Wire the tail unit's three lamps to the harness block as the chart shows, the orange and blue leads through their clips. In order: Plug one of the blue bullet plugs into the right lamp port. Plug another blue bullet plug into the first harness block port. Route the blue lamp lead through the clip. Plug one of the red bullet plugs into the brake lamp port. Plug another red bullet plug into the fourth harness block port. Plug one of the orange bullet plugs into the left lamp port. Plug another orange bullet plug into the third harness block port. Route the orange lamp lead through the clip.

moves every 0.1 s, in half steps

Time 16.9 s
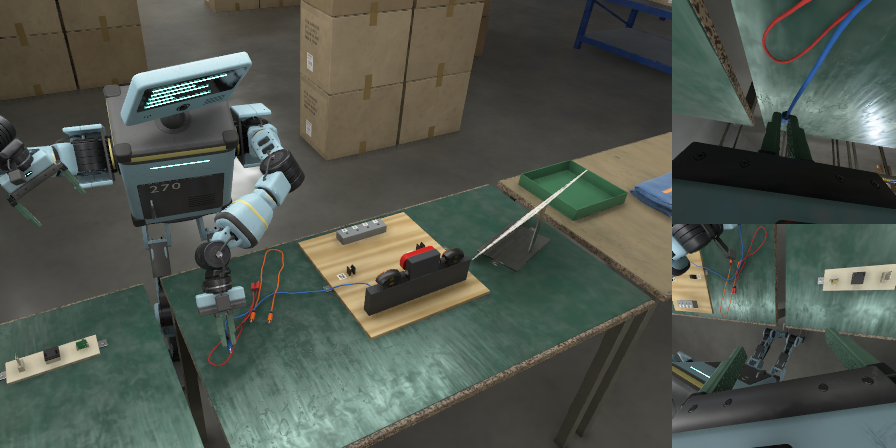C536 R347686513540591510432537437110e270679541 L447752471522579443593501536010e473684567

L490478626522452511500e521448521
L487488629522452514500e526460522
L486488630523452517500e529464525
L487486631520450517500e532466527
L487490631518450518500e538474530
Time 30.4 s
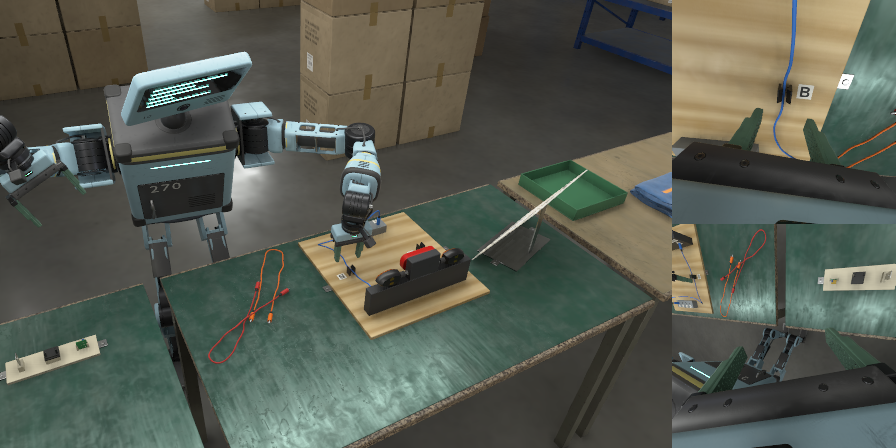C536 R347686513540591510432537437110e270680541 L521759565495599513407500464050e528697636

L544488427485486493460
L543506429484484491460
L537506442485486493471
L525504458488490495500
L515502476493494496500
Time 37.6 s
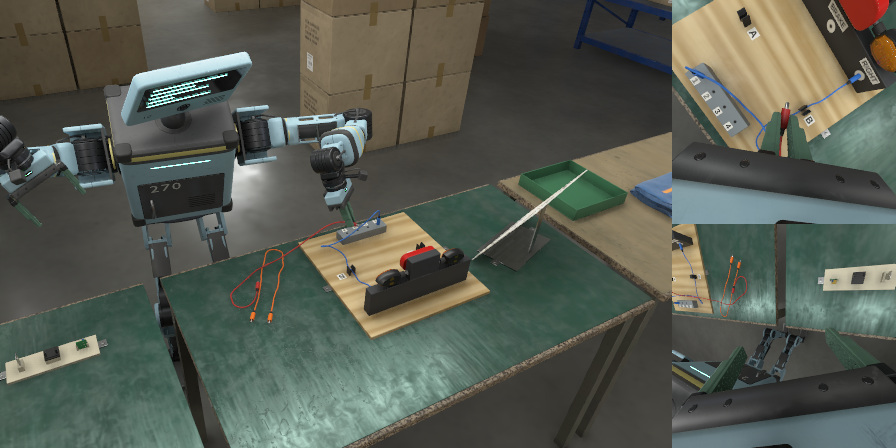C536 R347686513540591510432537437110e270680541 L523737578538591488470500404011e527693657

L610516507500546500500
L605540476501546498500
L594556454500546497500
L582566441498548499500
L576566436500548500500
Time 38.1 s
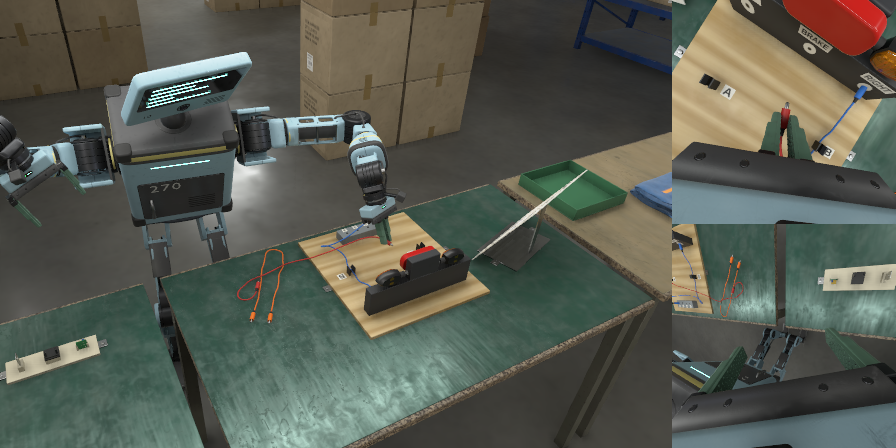C536 R347686513540591510432537437110e270679541 L552749570529592472430500429011e526698663

L567560434500542500500
L556552437498538499500
L545542441498532499500e509490437
L536530446498524499500e505488436
L522518459
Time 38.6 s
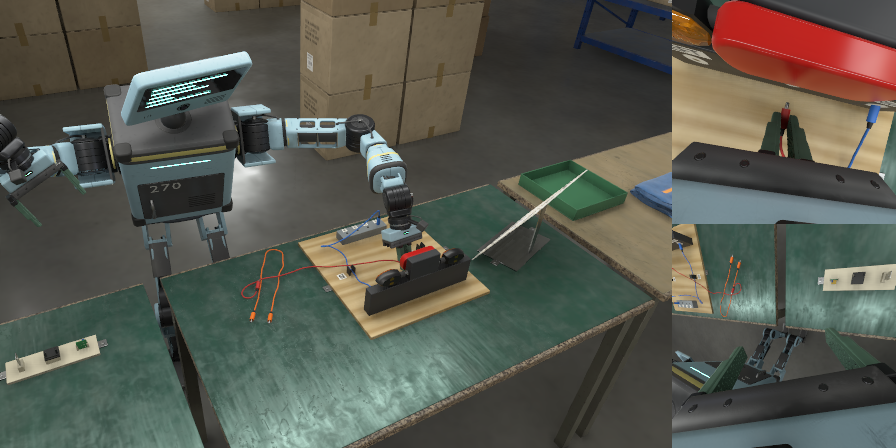C536 R347686513540591510432537437110e270679541 L565760555520591465412501452011e528695647

L511512472500504500500
L503506487
hold
hold
hold
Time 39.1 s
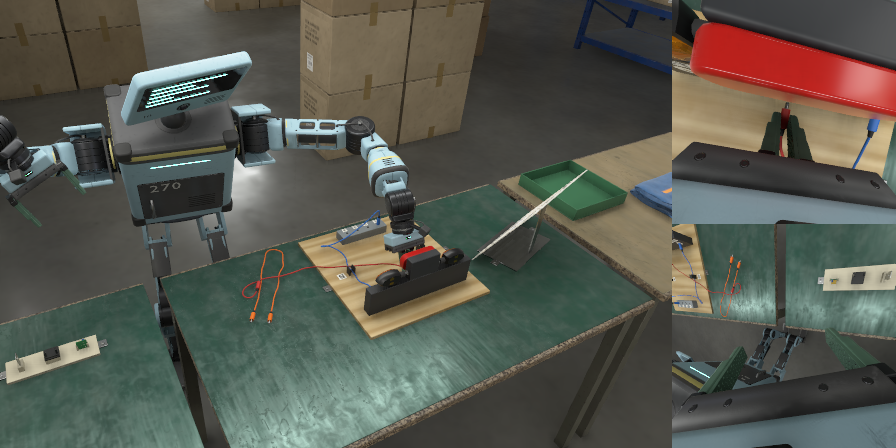C536 R347686513540591510432537437110e270679541 L566761552520591464412500452011e528695643

hold
L504502493494500498500
L506502487490502497500
L507502485493502496500
L507500485
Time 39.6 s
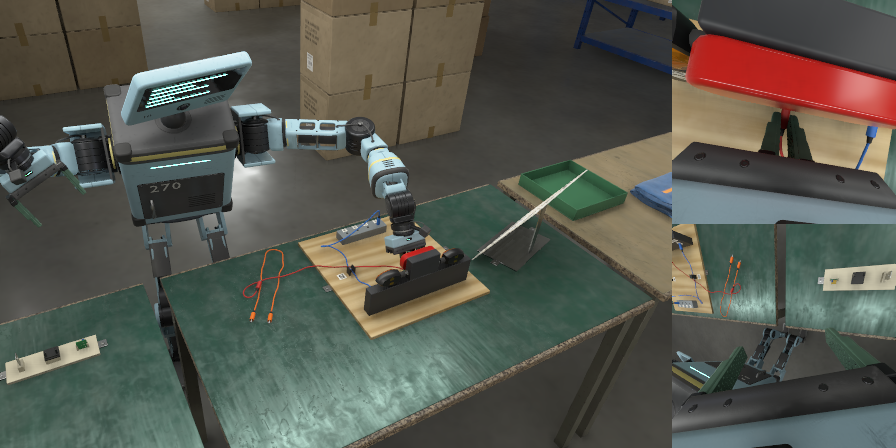C536 R347686513540591510432537437110e270679541 L567762550521589460412500453011e528696643

L509500484
L511500481
L511502478
L512502476
hold
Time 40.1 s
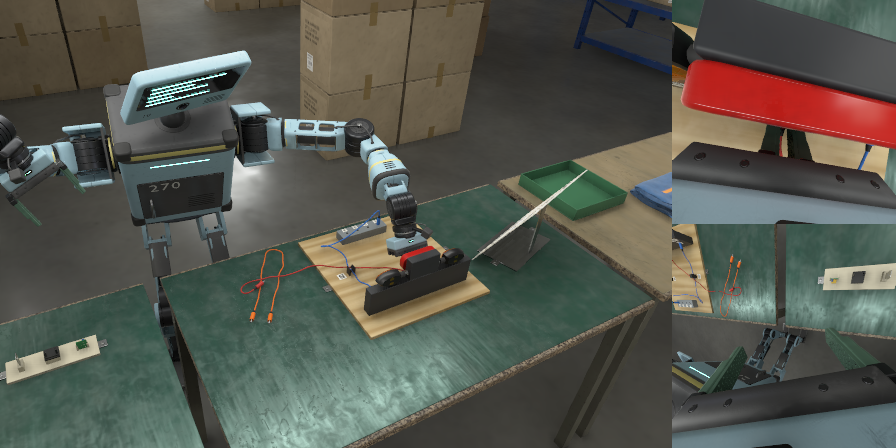C536 R347686514540591510432537436110e270679541 L568762548522589459412500453011e528696639

hold
hold
L504500493
L500500500
L499500502
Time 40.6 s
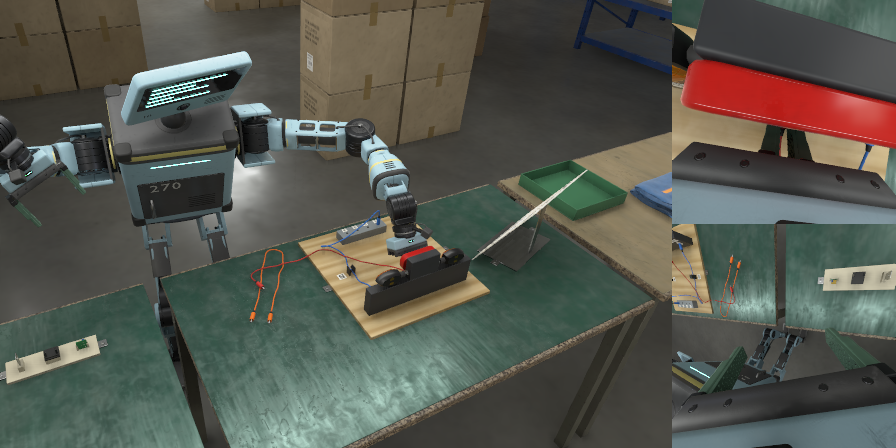C536 R347686513540591510432537437110e270679541 L569762548522588459412500453011e528696640

hold
L498500499
hold
L498500499503500503515
hold
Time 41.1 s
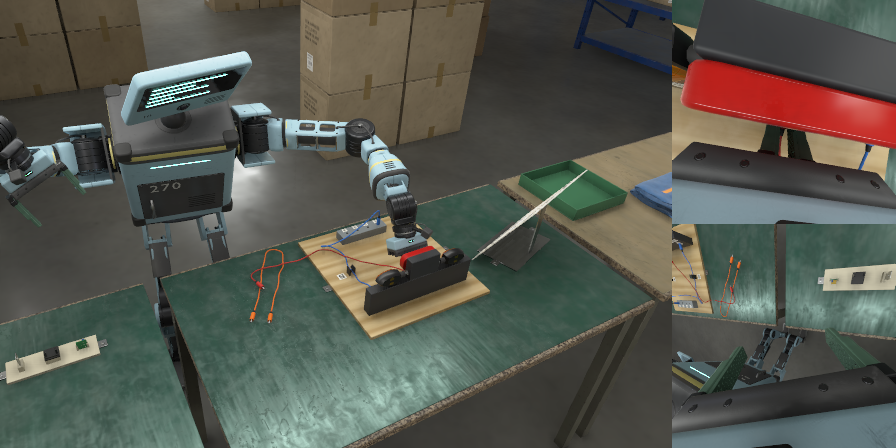C536 R347686513540591510432537437110e270679541 L568762548522588459412500452019e528696640

hold
hold
L499498502
L496486505
L488472514503504500500
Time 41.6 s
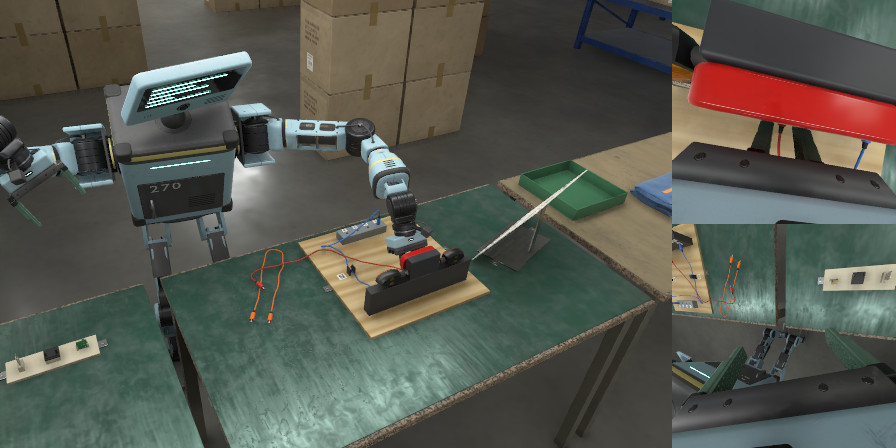C536 R347686513540591510432537437110e270679541 L568761548521589460412500453026e528696641

L463460518509522502500
L436458519518542507500
Re499500502 L413472512525558508500e498480496
L400490504530570508503
L392500497534578503500
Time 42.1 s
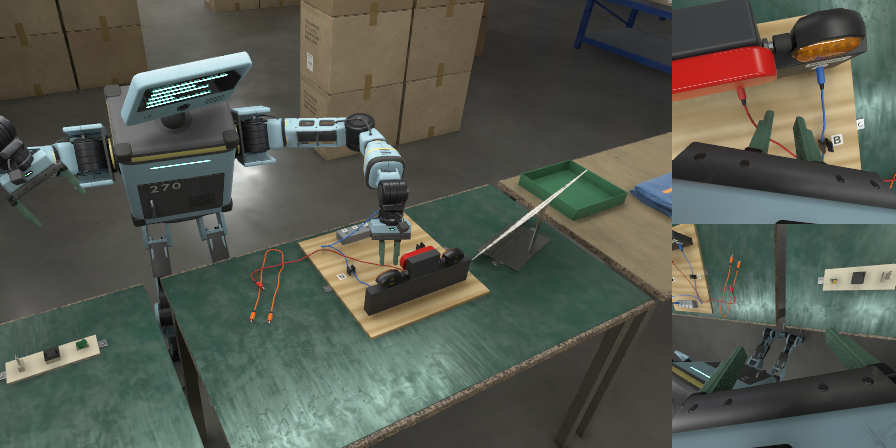C536 R347686513540591510432537437110e270679541 L547753552501596474400501499029e528692642

L390504496535580499500
L392504497535578493500e491476440
L393504498532578488500
L393504498530578483500
L395504497527578481503
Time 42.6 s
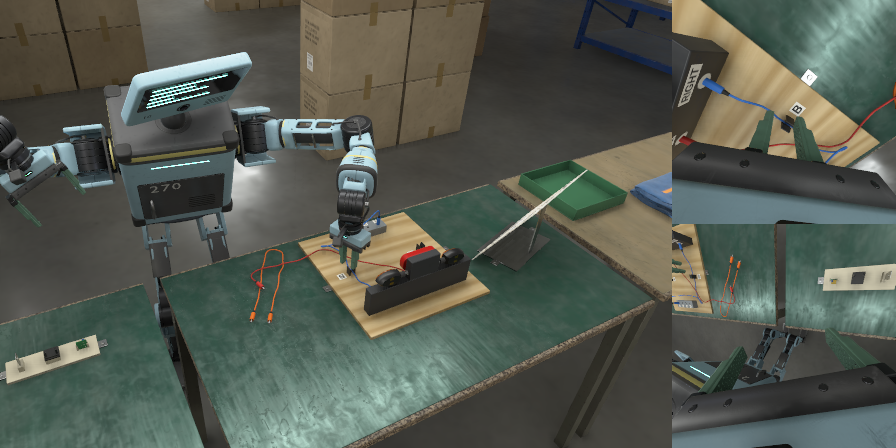C536 R347686513540591510432537437110e270679541 L518754551505600504426501568029e525687627

L396504495524578475500e476472430
L396504495519578472500e472472428
L398502497515576470500e468470430
L398504497509574471500
L400502494505574470500
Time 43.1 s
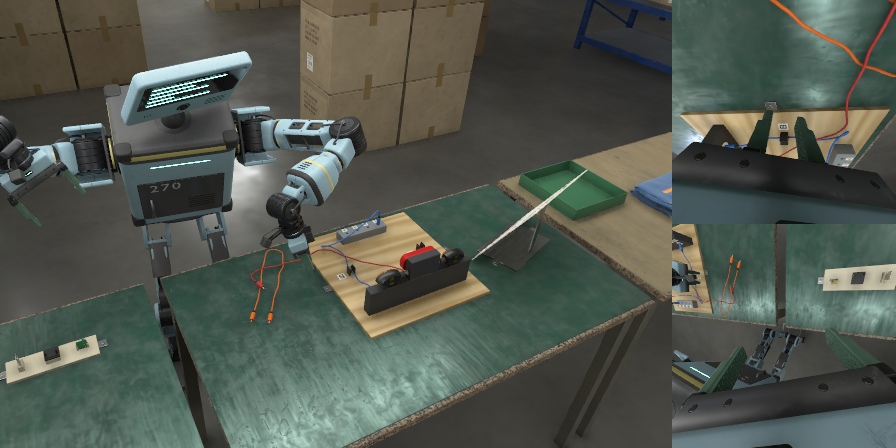C536 R347686513540591510432537437110e270679541 L490755550537593503490501600032e517680607

L402504495502574470500
L403502493496572470500e443478428
L403504493491572471500e439480430
L406506493488570471500e438488431
L410512494487568475500e433498434
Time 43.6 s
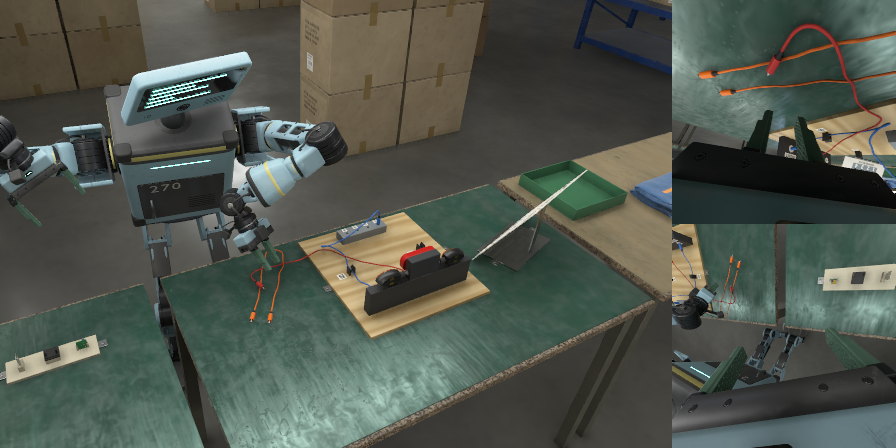C536 R347686513540591510432537437110e270679541 L464756549552578465555500583032e502675588

L429528494486558483500
L450540497488544487500
L476536500492524493500
L492526501
L500514500
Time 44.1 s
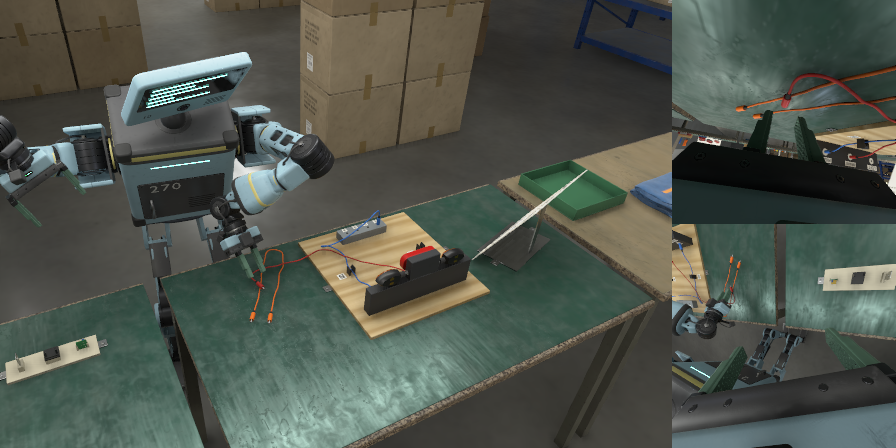C536 R347686513540591510432537437110e270679541 L454764548546571446576500565032e492680578

hold
hold
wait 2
L507516492500500500494
L510532485500500500492
L510534488
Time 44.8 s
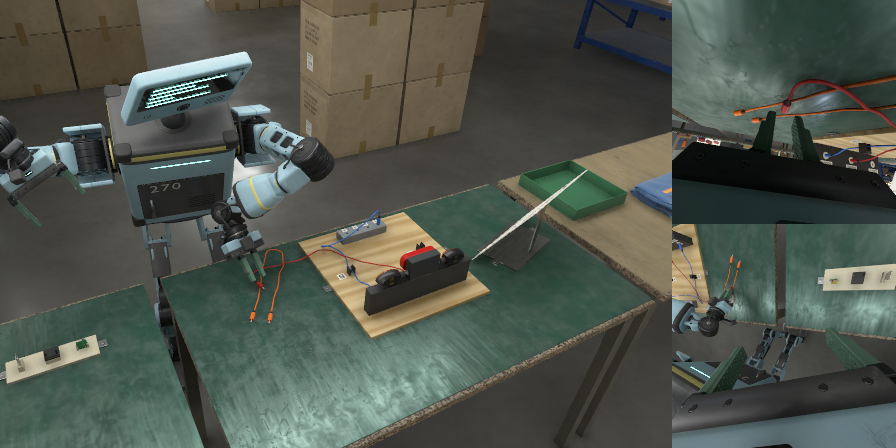C536 R347686513540591510432537437110e270679541 L456768547546571447576500565024e492683577

L505528494500500500496
L501516498
L500508500500500500480
hold
hold
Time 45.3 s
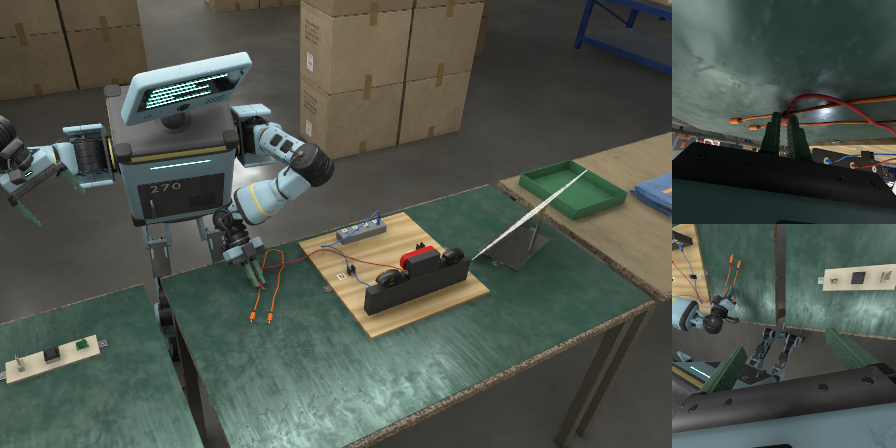C536 R347686513540591510432537437110e270679541 L456772546546571447576500565011e492686576

hold
L500496500
L500482500
L500464500502496501500
L502440501511474512500e510450522
L506422505520452523500
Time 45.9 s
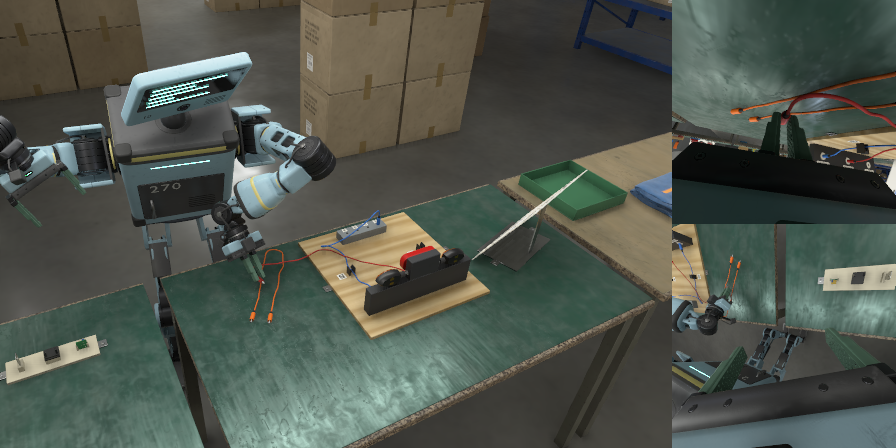C536 R347686513540591510432537437110e270679541 L457764546548574452570500571011e494680579

L521418521524440531500
L538428538521434537500
L557454554517432541500
L569476564513432543500
L575490569508432543500e588526631
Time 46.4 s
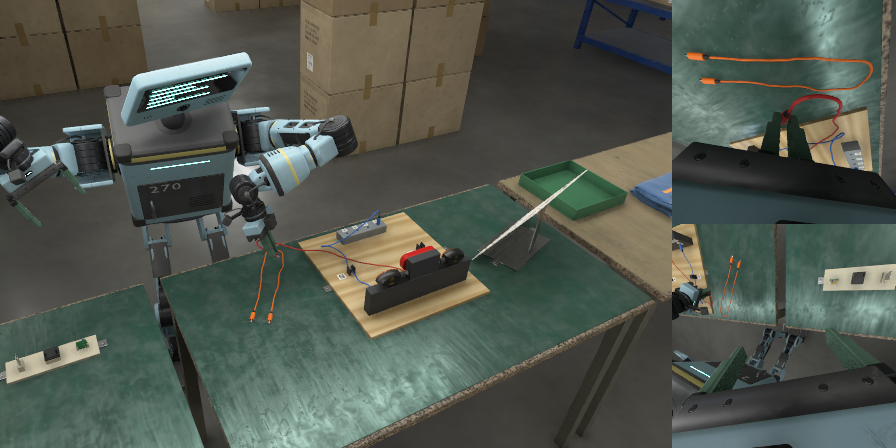C536 R347686513540591510432537437110e270679541 L466749555536593490524501597011e512675601

L575492569502430544500e578532649
L574494571496430544500
L575494569490430542500
L575494567485434539500
L572494564482436537500
